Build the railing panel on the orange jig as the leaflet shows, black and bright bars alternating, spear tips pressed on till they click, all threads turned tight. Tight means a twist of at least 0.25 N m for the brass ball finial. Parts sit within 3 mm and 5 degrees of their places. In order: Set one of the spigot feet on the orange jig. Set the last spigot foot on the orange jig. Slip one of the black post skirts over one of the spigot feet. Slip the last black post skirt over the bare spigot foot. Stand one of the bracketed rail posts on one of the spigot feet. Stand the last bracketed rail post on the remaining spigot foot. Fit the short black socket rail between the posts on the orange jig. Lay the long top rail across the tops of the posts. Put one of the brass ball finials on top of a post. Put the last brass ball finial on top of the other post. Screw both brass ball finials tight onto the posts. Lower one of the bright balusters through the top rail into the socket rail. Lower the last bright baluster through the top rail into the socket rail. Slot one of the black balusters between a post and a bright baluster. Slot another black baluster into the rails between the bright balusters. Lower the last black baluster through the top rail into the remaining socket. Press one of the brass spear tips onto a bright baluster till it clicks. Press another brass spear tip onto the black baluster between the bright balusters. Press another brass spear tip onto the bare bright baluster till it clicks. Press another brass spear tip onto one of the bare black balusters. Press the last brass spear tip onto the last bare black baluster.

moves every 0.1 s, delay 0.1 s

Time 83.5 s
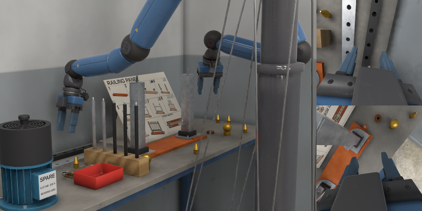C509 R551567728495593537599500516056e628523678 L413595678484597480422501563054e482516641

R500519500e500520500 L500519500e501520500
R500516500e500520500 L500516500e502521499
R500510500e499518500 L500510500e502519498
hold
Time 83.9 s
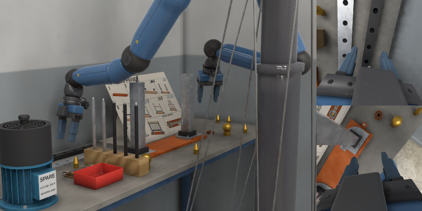C509 R551574728495593537599500515056e628532678 L413602678484597480422500563054e482525641

hold
hold
hold
hold
L500511498500499500500
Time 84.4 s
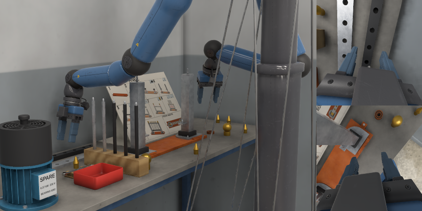C509 R551574728495593537599500515056e627532678 L413602678484597480422500563054e482525641

L500522495
L499525494
L498523496500500501460
L499518497500500501460
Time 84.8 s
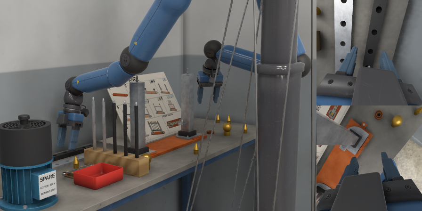C509 R551574728495593537599500515056e627532678 L413611676484597479422501562054e479522643

L500512498501500500460
L500506499
L500501500500500500500
L500499500500500500460
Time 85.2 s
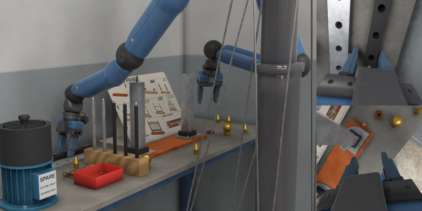C509 R551574728495593537599500515056e627532678 L413616675484597480422500562040e477520644

hold
hold
L501500500
hold
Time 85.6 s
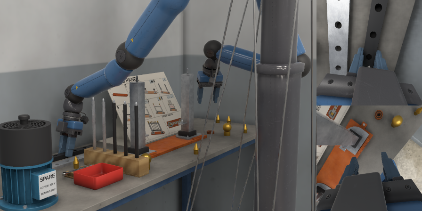C509 R551574728495593537599500515056e627532678 L412615676484597480422500562028e477520644

hold
hold
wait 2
L500486500
L501471500
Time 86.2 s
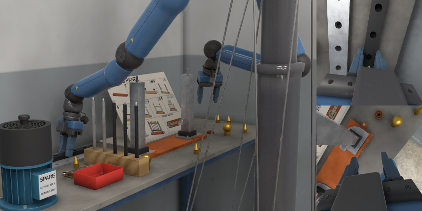C509 R550574728495593537599500515056e627532678 L413614675485597480422501562028e479522643

L503459503500502501500
L510453504500505502500
L518450507500508502500
L524450510499511502500
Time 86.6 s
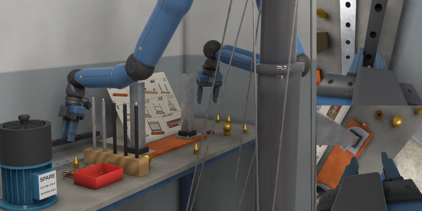C509 R550574728495593537599500515056e627532678 L417596677482597482427499568028e489530636

L527451512499513503500
L528452513500514503500
L530454515500516502500
L532456516500518502500
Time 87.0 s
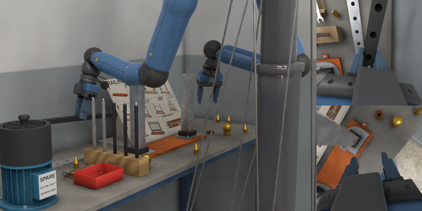C509 R550574728495593537599499515056e627532678 L430576682475596486444497583028e499535633

L534459517500520502500
L536461519500522503500
L539466522500525503500
L542470525500527503500
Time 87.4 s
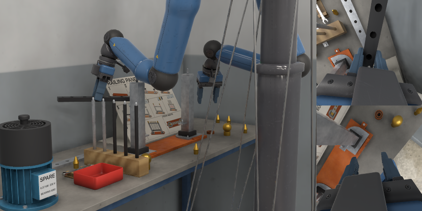C509 R550574728495593537599500515056e627532678 L446561690468595496476496597028e506537632

L545476526500530503500
L546481527500533503500
L546485524500534502500
L544487519501535501500
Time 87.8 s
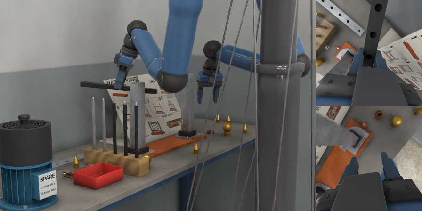C509 R551574728495593537599500515056e627532678 L464554700466594510518496598028e512538631

L540490511500535500500
L536492503499534500500
L532497493499535499500
L528502485498535499500
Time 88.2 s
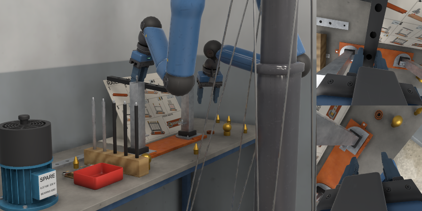C509 R551574728495593537599500515056e627532678 L483552702479594526572497570028e518541624

L527509486497534499500
L527517491497534499500
L528524496498534500500
L529529501498534500500
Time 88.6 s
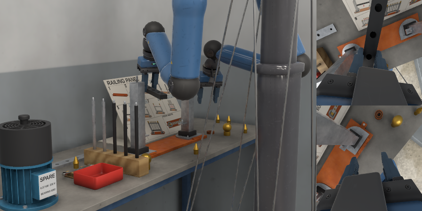C509 R551574728495593537599500515056e627532678 L493559697493596529596498529028e520542616

L530532504498534501500
L530534506499534501500
L530536508499534501500
L530537510499533501500
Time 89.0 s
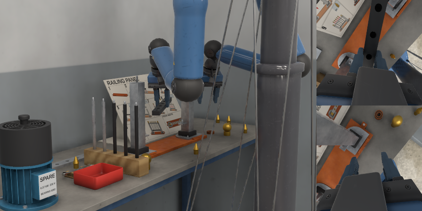C509 R551574728495593537599500515056e627532678 L508577700509596525595500469028e523542611

L525531509499527501500
L518522507499520501500
L510509504500511500500
L503500501
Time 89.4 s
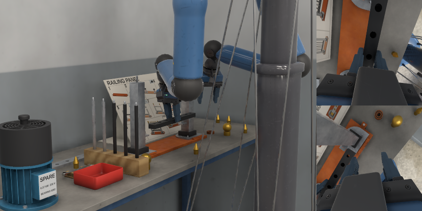C509 R551574728495593537599500515056e627532678 L516589703515597520580500440028e523542613

hold
hold
hold
hold
L501496500
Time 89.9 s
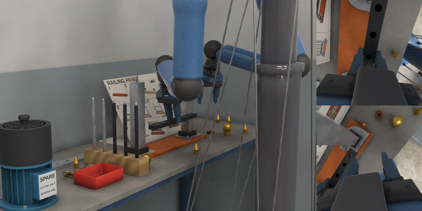C509 R551574728495593537599500515056e627532678 L516589703515597520580500441028e523542613

hold
hold
hold
L494498504
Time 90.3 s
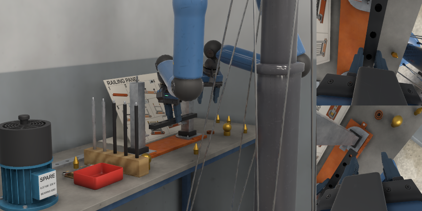C509 R551574728495593537599500515056e627532678 L516589703515597520581500441028e523542613

L488498508
L485498510
L485499511
L485500510
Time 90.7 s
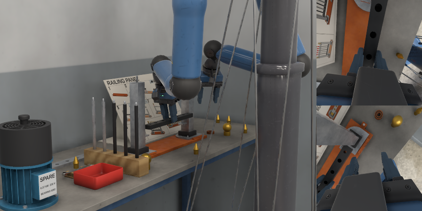C509 R551574728495593537599500515056e627532678 L510590707516597520580499441028e521542618

L487500509
L492502505
L497504501
L500506499
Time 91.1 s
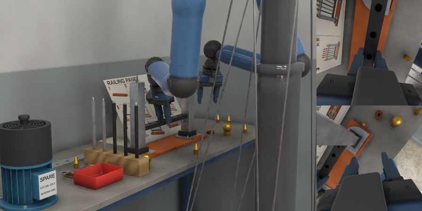C509 R551574728495593537599500515056e627532678 L507592710516597520580500441028e520541621

L501506499
L501506499
L500506500
L500502500
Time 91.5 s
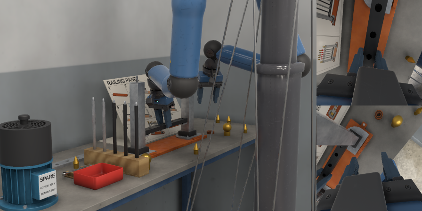C509 R551574728495593537599500515056e627532678 L507596710515597520581500441028e520541621

hold
hold
L501502499500500500516
hold
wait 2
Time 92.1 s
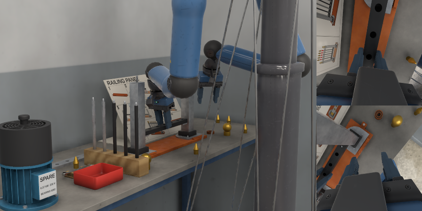C509 R551574728495593537599500515056e627532678 L507596710515597521581500441038e520541621

L500500500
hold
hold
hold
L500487500
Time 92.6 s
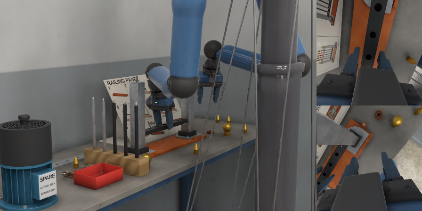C509 R551574728495593537599500515056e627532678 L507597710515597521581500441044e520541621

L500473501500500500520
L499467504500500501500
L497467510500498503500
L491470523501496506500
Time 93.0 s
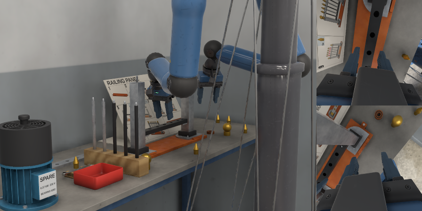C509 R551574728495593537599500515056e627532678 L506583712513597521581502442045e519541624

L483473532502494508500
L473473524502495507500
L464472508501496504500
L460474492
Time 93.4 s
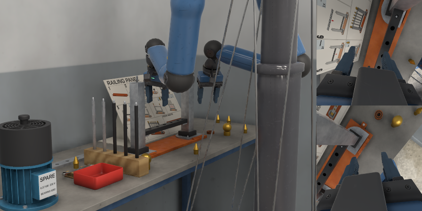C509 R551574728495593537599500515056e627532678 L495571722502597524585511448064e516538634

L460476481501500499500
L460481475501501497500
L460488473500501497500
L458499476499501497500
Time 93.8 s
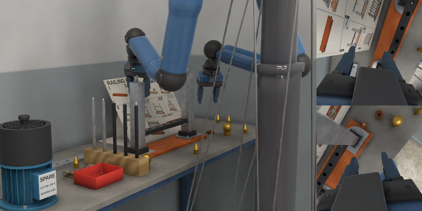C509 R551574728495593537599500515056e627532678 L477563712506597525585509448064e509537633

L457510480499502497500
L458520484499502497500
L460527488499502498500
L462532491499502498500
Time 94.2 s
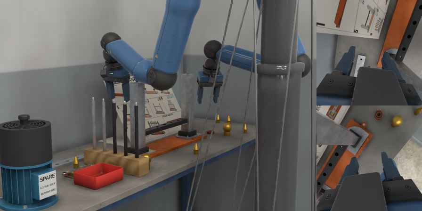C509 R551574728495593537599500515056e627532678 L458571705511597523583504445064e502536633

L465536494499502498500
L467538496499502499500
L470538498
L476533499499501500500
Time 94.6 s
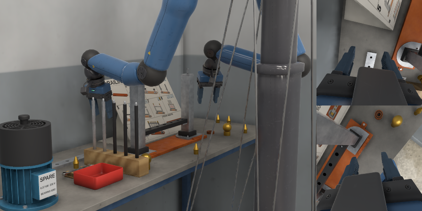C509 R551574728495593537599500515056e627532678 L443587703515597522582501443064e493532636

L483525500
L491513500
L497503500500500500500
hold
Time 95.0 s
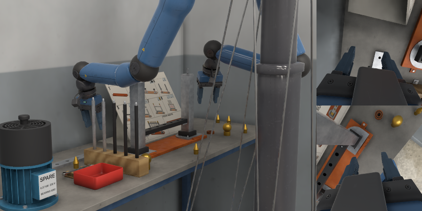C509 R551574728495593537599500515056e627532678 L438594703515597521581500442064e489529638

hold
B499500500
B498505500
L501500500 B496513500
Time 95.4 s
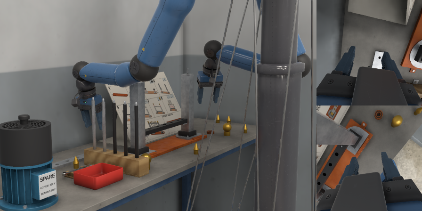C509 R551574728495593536599500515056e627532677 L438594703515597521581500442064e489529637

R500499498 B494523500
B492532500
B490539499
B489543499
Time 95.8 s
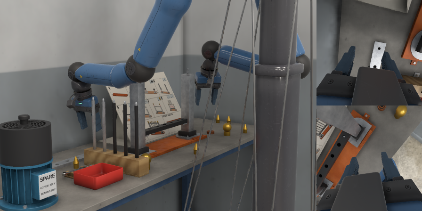C509 R546574715495593536599500515056e622532665 L433594690515597521581500442064e484529625

B488546499
B488547500
B488545500
B489543500
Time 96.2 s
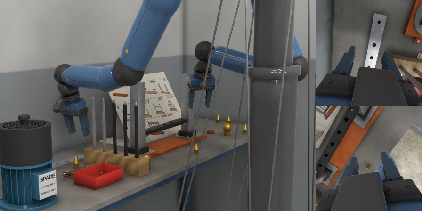C509 R538574695495593537599500515056e614532645 L425594670515597521581500442064e475529605

B490539499
B492533499
B494525500
B496516500
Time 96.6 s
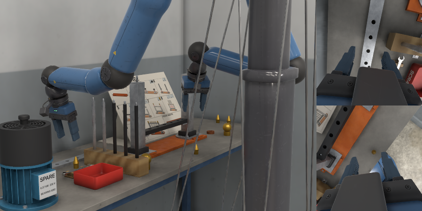C509 R531574680495593537599499515056e608532630 L419594656516596521581500442064e469529591

B498507500
hold
hold
hold
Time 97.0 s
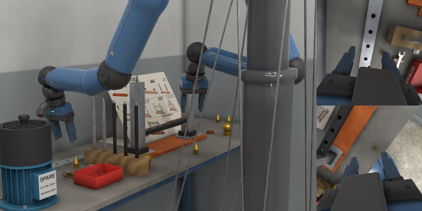C509 R531574679495593537599500515056e608532629 L419594655515597521581500442064e469529589

hold
hold
hold
hold
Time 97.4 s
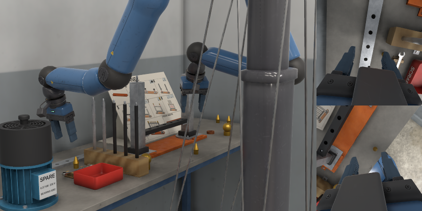C509 R531574679495593537599500515056e608532629 L418594654515597521581500442064e469529589

hold
L499512500
L498525499
L499530500
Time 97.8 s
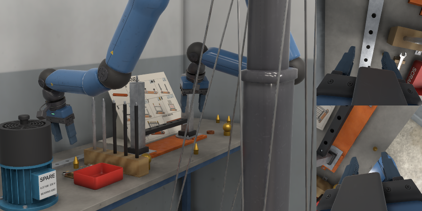C509 R531574679495593537599500515056e608532629 L418600654516597521581499441064e468529590

L500530501
L501527502
L502523503500500501460
L502517503500500501460
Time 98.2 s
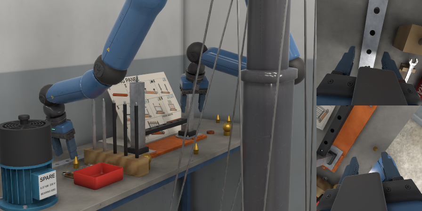C509 R531574679495593537599500515056e608532629 L419612655515597521581500441064e465526593

L501512501500500500460
L500505501500500500460
L500501500500500500460
L500500500500500501490
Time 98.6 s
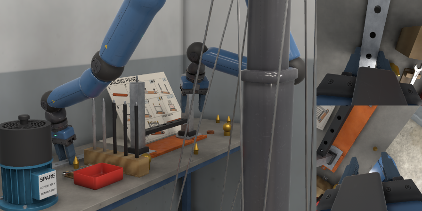C509 R531574679495593537599500515056e608532629 L419615656516597521581499441040e463524595

L500500500500500501490
L500500500500500500490
hold
hold
hold
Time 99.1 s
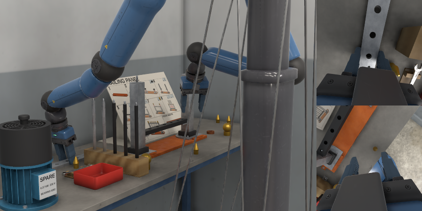C509 R531574679495593537599500515056e608532629 L419615656515597520581499441040e463524595

hold
hold
hold
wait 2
L500487500
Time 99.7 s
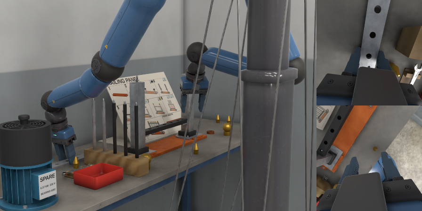C509 R531574679495593537599500515056e608532629 L419615656515597520581500441040e463524595

L500473501
L500461506
L503453509501500501500
L507449516
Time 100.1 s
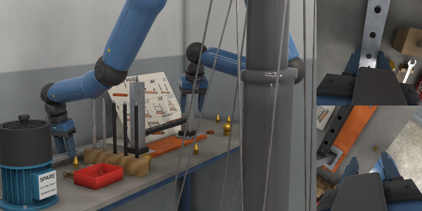C509 R531574679495593537599499515056e608532629 L419605656515597520581499441040e468528591

L511450522502500501500
L513451526
L515451526
L517451526501501501500
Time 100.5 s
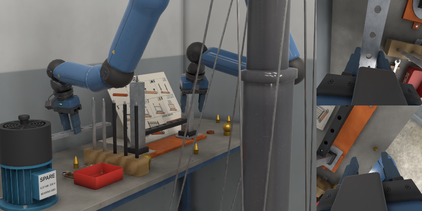C509 R531574679495593537599500515056e608532629 L425585666514597521582501442040e471528595

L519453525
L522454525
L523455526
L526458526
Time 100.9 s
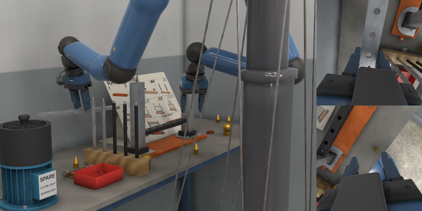C509 R531574679495593537599500515056e608532629 L434566677513597521581502442040e473525602

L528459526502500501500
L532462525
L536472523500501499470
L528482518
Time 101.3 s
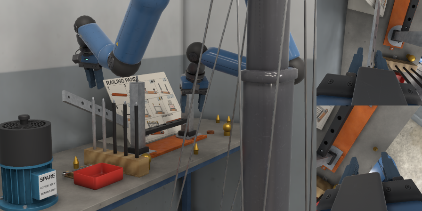C509 R531574679495593537599500515056e608532629 L447549688512597523581504441030e476521610

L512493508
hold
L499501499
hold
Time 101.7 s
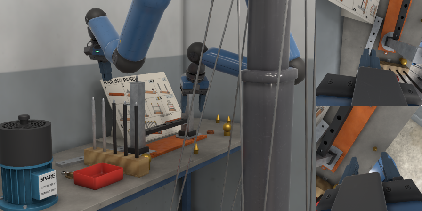C509 R531574679495593537599500515056e608532629 L452546691513597523581503441000e477520612

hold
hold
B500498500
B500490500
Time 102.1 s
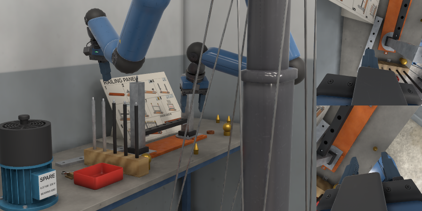C509 R531574679495593537599500515056e608532629 L452546691513596523581503441000e477520612

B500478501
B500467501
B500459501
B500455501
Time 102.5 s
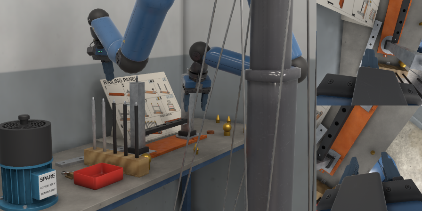C509 R537574687495593537599499515056e616532640 L458546699514596523581503441000e485520622

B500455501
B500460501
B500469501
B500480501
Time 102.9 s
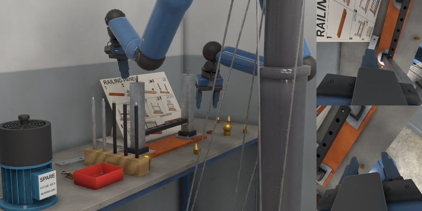C509 R549574703494593536599500516056e626532654 L470546715513597522581503441000e496520636

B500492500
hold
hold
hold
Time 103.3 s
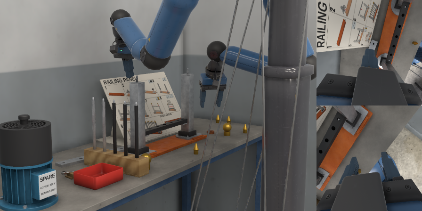C509 R551574706494593536599500516056e627532656 L472546717513597523581503441000e497520638

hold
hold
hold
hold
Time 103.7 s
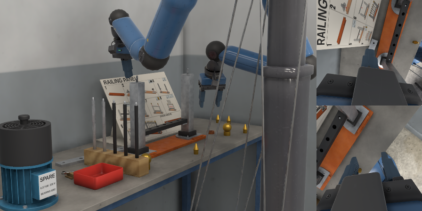C509 R551574706495593537599500516056e627532656 L472546717513596523581503441000e497520638

hold
hold
L496511494499501501540
L492524487497502502540
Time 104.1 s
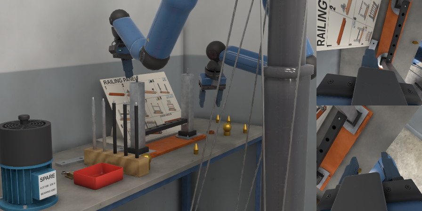C509 R550574705495593537599500516056e627532656 L471547717513596523581503441000e497521637

L488533480496503502540
L484538474496503502540
L481541472496503503540
L482541472495504503540
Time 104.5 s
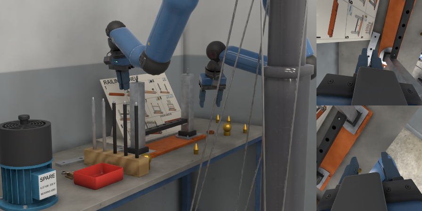C509 R551574706494593537599500516056e628532656 L465562708511598516578502437026e497526630

L482540472495504503531
L482540472495503503500
L482540472495503504500
L482540472496503504500
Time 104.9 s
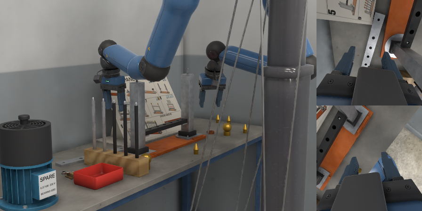C509 R551574706495593537599500516056e627532656 L457581695507599508574501433064e497529623

L482539472496503504500
L482538473496503503500
L486532478496503503500
L489524483497502503500
